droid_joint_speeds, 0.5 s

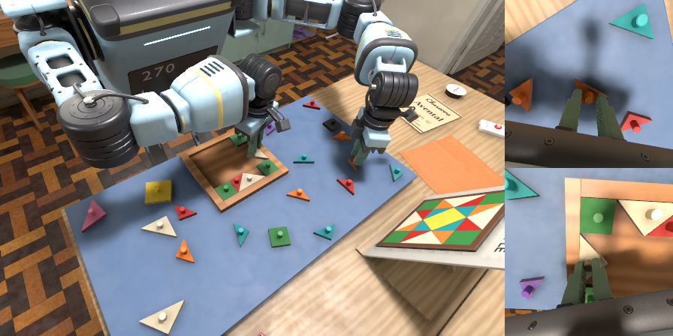R joints 118 5 -92 99 -90 88 -102, 407 60 58, 1 0 -100, 28 -96 0, 11. L joints 120 41 -95 83 -88 86 -88, 585 265 53, 0 0 -100, 77 -64 0, 22. Torso joints 394. Base. Camera 786 -258 578, -48 40 -78, 60 80 4

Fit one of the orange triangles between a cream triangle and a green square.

[0.00, 0.00, 0.00, 0.00, 0.00, 0.00, 0.00, 0.78, 0.00, 0.00, 0.00, 0.00, 0.00, 0.00, 0.00, 1.00, 0.000, 0.000, 0.000, 0.000]
